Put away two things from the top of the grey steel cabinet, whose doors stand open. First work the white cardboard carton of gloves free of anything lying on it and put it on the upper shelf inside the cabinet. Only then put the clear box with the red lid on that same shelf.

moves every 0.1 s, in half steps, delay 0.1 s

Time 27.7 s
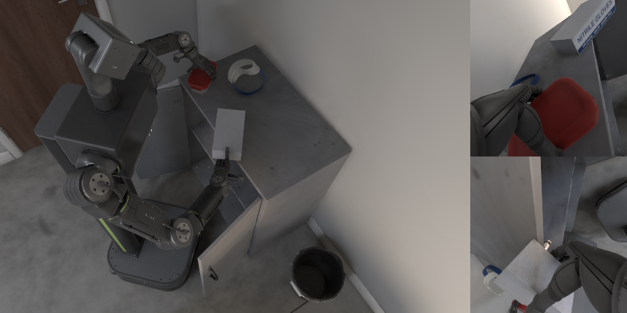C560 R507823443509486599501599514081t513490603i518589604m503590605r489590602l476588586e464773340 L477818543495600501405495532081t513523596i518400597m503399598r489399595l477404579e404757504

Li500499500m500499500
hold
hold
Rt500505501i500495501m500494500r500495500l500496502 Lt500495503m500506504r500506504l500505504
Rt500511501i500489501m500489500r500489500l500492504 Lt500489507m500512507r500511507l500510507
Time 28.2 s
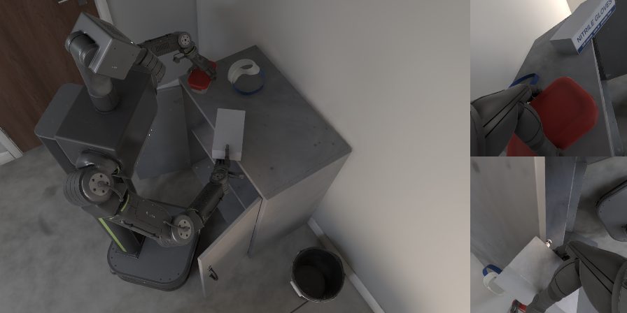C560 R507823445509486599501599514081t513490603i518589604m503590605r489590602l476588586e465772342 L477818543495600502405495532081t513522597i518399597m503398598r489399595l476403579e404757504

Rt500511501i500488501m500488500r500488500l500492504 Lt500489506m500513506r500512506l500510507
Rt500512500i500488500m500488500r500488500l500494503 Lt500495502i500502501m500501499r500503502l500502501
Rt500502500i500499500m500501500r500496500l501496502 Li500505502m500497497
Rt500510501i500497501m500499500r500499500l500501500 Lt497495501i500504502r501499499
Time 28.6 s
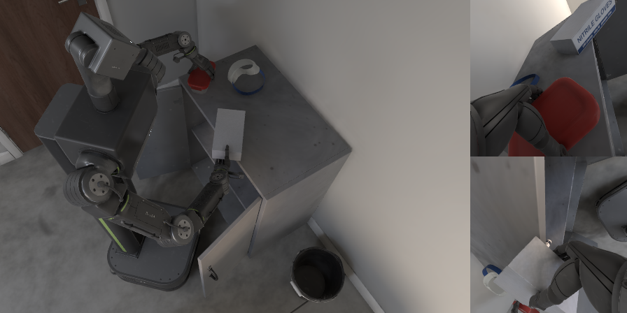C560 R507823445509486599501599514066t513500604i518578605m503579605r489578602l476580590e465772342 L477817543496600502405495532081t515519600i518400597m503408604r489408601l476410584e404757504

Rt500518501i500493501m500498500r500498500l501499500 Lt498492502i500507504m500504502r501503501l500503502
Rt500521501i500490501m500496500 Lr500503501
Rt500521499i500487500m500492500 Lt499494502i500506503r500502501
Rr500496500l500497501 Lt499494502i500507503m500502501r500502501l500503502
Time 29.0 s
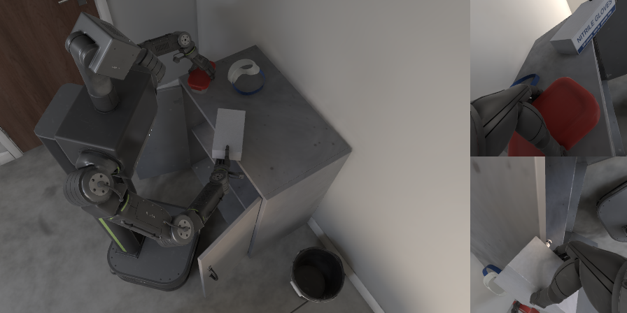C560 R507823445509486599501599514063t514503605i518578606m503579605r489578602l477581589e465772342 L477818543496600502405496532081t514515600i518403600m503408603r490408601l476410584e404757504

Rt499519499 Lt499492503
Rl500497501 Lt498491503i500507503
Rt499520499m500494499r500496500l500497501 Lt498489503i500508503m500502501r500503501l501503502
hold
R499496498 L497500499t498487503i500509503m500503500r500504501
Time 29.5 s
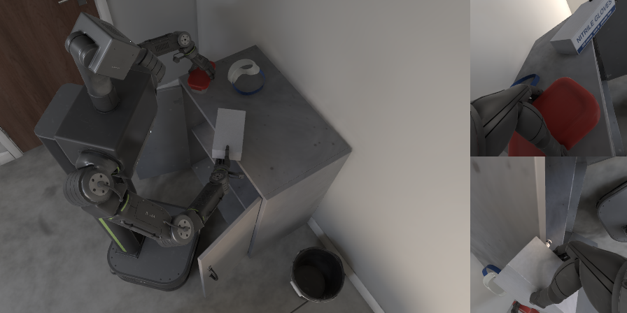C560 R507823445509486599501599514061t514503605i518577606m503577606r489577602l476579590e465772342 L477817543496600502405496532081t515515601i518403600m503408604r489408601l476410584e404757504

R497482499 L497482499t498486503m500504500
R497468497502500499500t497520499 L497464497t498485504i500509504
R485462488504498499500 L490448491501500502500
R468466475504496501500 L477444482501500504500t497483503i500511504m500505501
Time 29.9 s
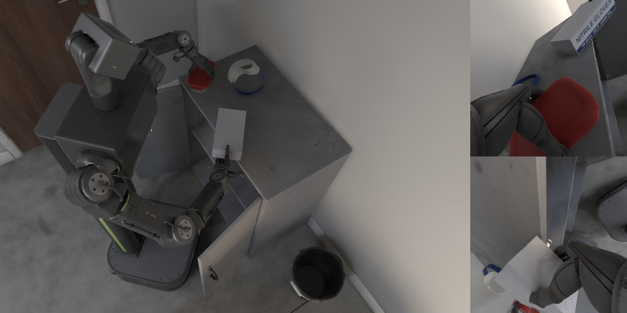C560 R507822445509486599501599513061t515503605i518577605m503577605r489577602l476578591e466771341 L477817543496600502405496532081t515514601i518404600m503408604r489408601l476410584e403756504

R443474456504494501500 L452456463502502506500t497481504
R421484440504490499500t495519499i500487500m501494500r501496500l502499500 L427472446503504508500
R404490427504488499500e473490412 L407488430503504509500e427494434
R395494421504486499500 L395494421504506511500e424496418
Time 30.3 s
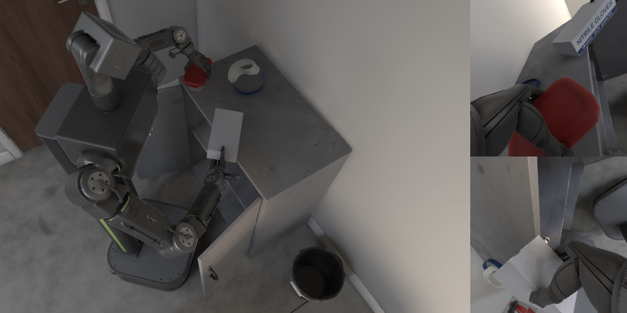C560 R500817439506486599501599514062t515504605i518578605m503578605r489577602l476578591e467768331 L471809539493600503406492532081t516514601i517404600m503408604r489408601l476410584e396752502

R395494421504486499500t494519499l502500500 L390498417504506511500
R401496426502488499500 L387498414504506513500
R420504438502490499500 L387500414504506513500t495482503r500504501l501504502
R443512456 L394498411503506514500e434470398
